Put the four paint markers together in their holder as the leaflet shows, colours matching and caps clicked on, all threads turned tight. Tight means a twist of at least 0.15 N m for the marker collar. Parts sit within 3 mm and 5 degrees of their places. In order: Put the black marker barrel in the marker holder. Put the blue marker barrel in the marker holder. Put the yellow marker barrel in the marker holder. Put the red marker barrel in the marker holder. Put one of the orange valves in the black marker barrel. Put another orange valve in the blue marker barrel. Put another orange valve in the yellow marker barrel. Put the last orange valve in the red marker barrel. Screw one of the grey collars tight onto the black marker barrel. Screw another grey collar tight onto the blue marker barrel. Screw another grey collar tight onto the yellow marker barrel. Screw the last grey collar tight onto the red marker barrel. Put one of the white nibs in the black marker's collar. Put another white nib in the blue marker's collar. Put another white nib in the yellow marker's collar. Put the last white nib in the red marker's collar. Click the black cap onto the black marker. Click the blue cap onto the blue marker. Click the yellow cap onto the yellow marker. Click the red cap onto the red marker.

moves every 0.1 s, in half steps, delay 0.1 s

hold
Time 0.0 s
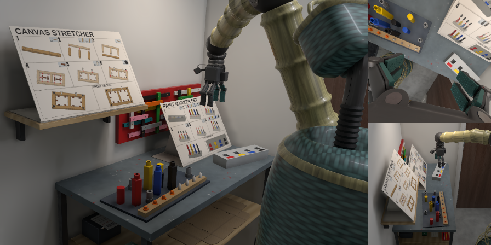C515 R530568579499600500547500588112e549475466

Re510494504
Re528488510
Re530488509
hold
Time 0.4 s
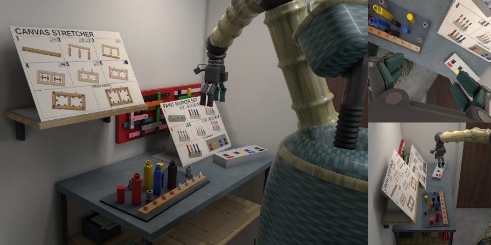C515 R530568579499600500548500588112e553473467

hold
hold
hold
hold
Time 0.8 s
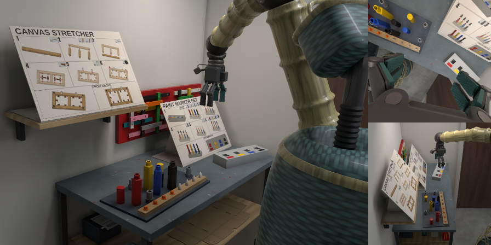C515 R530568579499600500547500588112e553473467

B499500494
B495500480
B491500463
R508498499 B487501449
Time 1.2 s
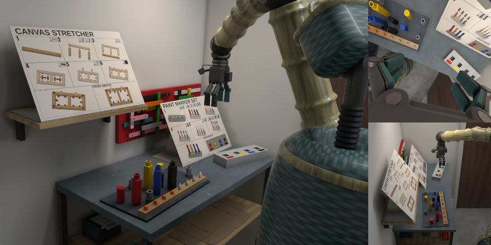C515 R537569581500600500551500586112e555473468

R506498500 B485501439
B484501435
B484501436
B485501441
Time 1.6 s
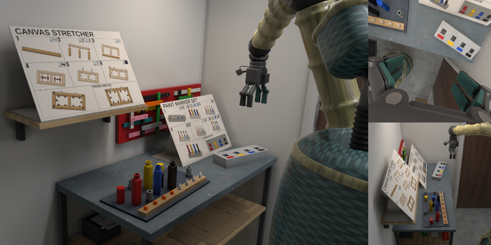C515 R581568585499600500568500574112e577473470

B488501452
B492500467
R494500500 B496500484
R492500501
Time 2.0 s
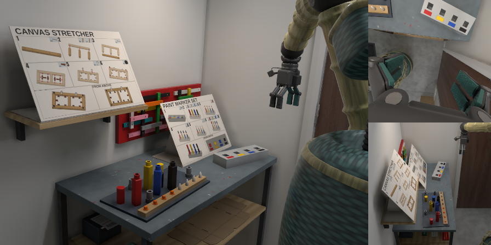C515 R603568583499600500575501566112e586473470

hold
hold
hold
R487504495
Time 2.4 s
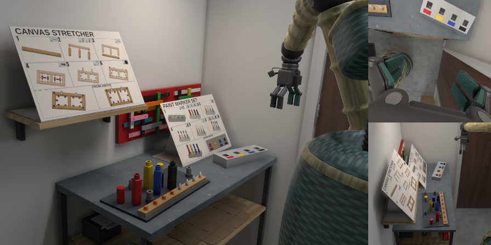C515 R603568583499600500575500566112e587473470

R467508488500500500460
R442514479500500500460
R421520470500500500460e478506472
R408526464500500500460e492500471
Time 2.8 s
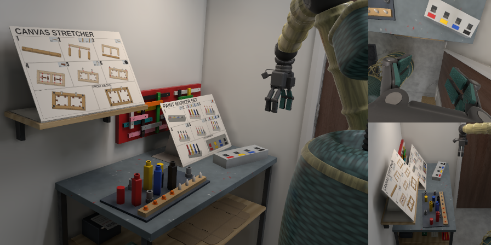C515 R591571579499600500575500566072e582474466

R402526462500500500472e509492475
R401526463e517490482
R401526463e509494485
R399526464e504498490
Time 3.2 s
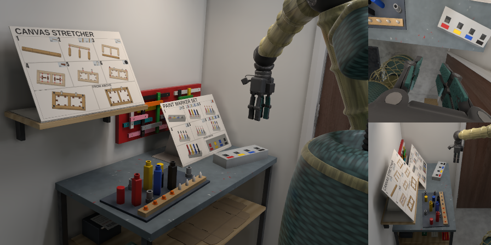C515 R570577571500600500575500566044e583473461

R398526462e498500494
R401528463e498500501
R401528463e500500506
R399528464e510498520
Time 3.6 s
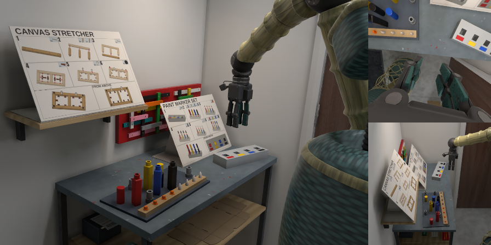C515 R548583563500600500575500566044e581474460

R399526464e514498529
R399526464e509500533
R399526464e498506533
R399526464e491508536
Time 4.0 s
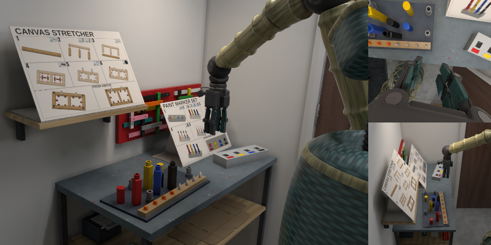C515 R526589556500600500575500566044e582474466

R398528462500500500500e488512539
R399528464e482516540
R399528465e478518541
R407532467e469522536
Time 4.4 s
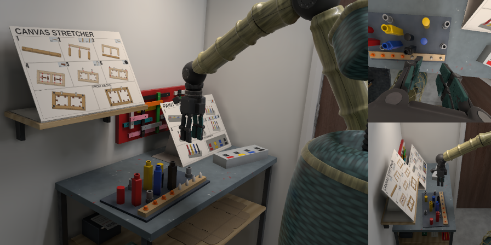C515 R504595548501600500575499566044e577478474

R418538469e471524540
R441542477e475522534
R465544488
R485536495
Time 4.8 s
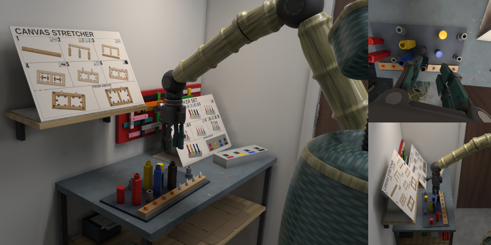C515 R491603543501600500575499566044e572482479

R495522498
R500510500
hold
hold
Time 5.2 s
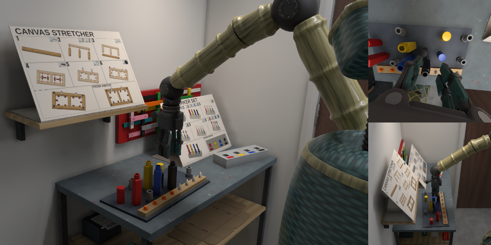C515 R490607543500600500575500566044e569484481

hold
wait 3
R506494493500496500500
R509488485500492500500
R514484477500488500500
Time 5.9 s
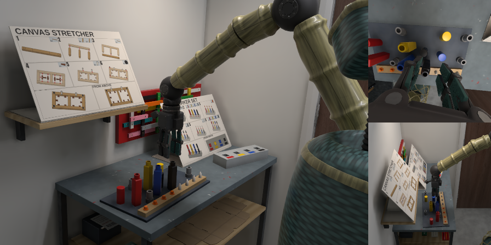C515 R490606542500600500574500567044e571483480

R515486474500486500500
R512498482500490500500
R509512490500494500500
R503520497
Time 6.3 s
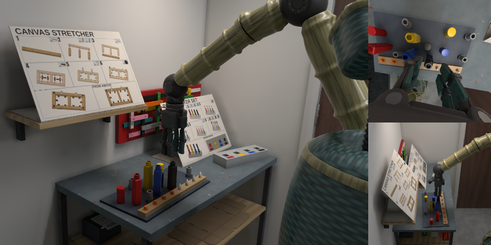C515 R493604538500600500568500573044e574481479

R499516498
R499508498
hold
hold
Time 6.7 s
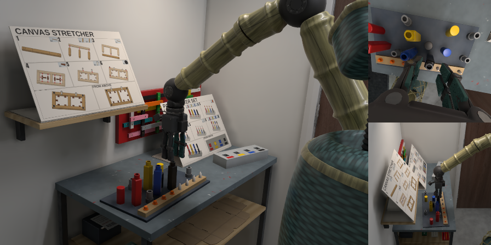C515 R493608537500600500568500574044e573481479

hold
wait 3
R500512500500498500500
R502526499
R502542499
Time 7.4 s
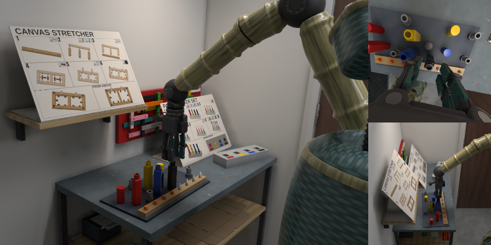C515 R493610537500600500567500574044e573482480

R500552500
R500552500
R500542500
R502528499
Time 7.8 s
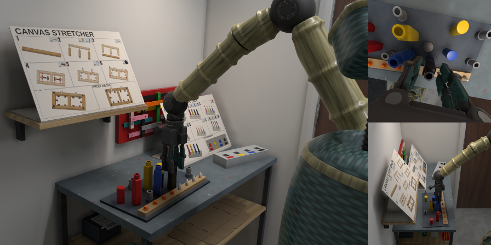C515 R493621537500600500567500574044e568486484

R502516499
R500508500
hold
hold
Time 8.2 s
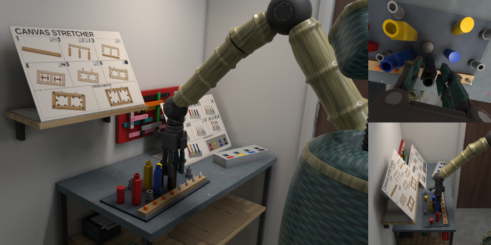C515 R493624537500600500567500574044e567487485

R499498498500500500471
hold
hold
hold
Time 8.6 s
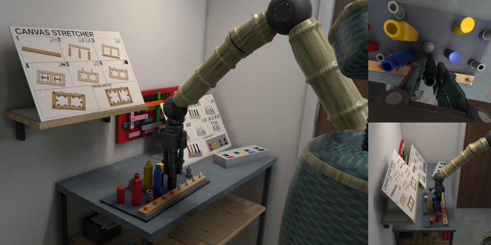C515 R493623537500600500567500574026e567487484

hold
hold
R501486502
R504468505
R519448520500502500500
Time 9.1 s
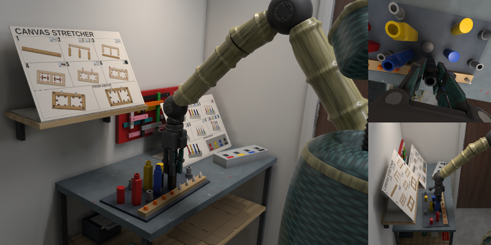C515 R493621538500600500567500574025e567486484

R537438539500504500500
R554444558
R564458571500504500500
R569470578500506500500
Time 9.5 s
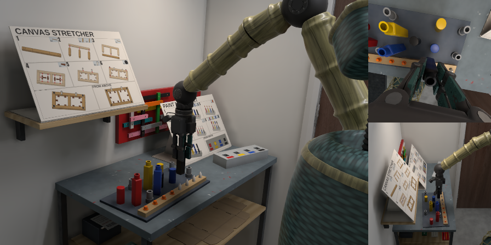C515 R503610547500600500569500573025e576481485

R569478580
R571484579499504498500
R571488579501504497500
R571492579502504499500
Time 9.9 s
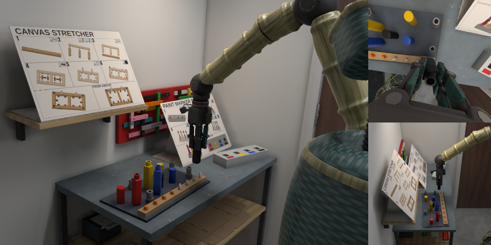C515 R518605564500600499571501570025e587479494

R572494581502504499500
R572494581500506500500
R572496581
R571496579502504499500
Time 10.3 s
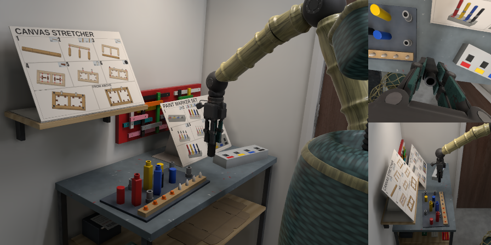C515 R534604582500600499574501568025e597480503

R571494579502504499500
R571494579502504499500
R572494581502506499500
R572496581
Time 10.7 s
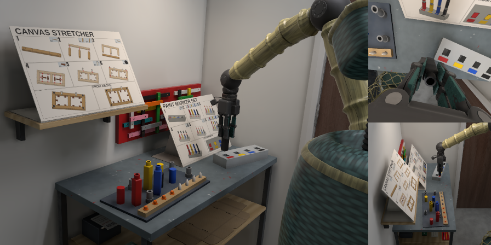C515 R553603601500600500576500565025e608483514

R571494579500504500500
R571494579500504500500
R572494581502504499500
R572496581501504497500
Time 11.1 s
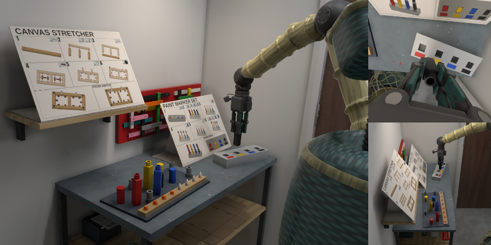C515 R567602617499600500578501563025e614486522

R571496579501506497500
R571496579
R571496579500504500500
R564502573500504500500
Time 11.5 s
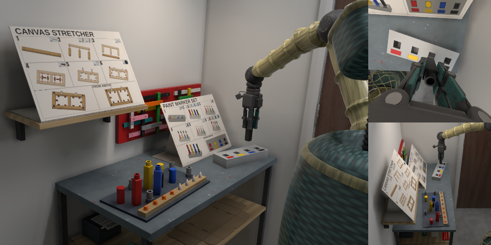C515 R585601636500600499580500560025e623495534

R555510562502504499500
R539524542
R522532523502502499500
R508528510
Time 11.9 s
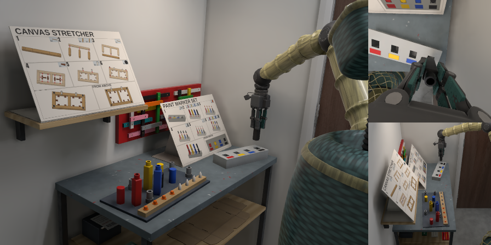C515 R594606646500600500581500558025e626501541

R500520500
R497508497
hold
R499498498
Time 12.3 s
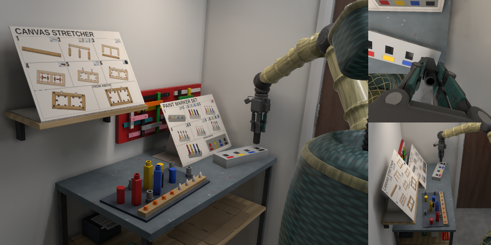C515 R594609647500600500581500558025e626502542

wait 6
R499496498
hold
hold
hold
R502504495
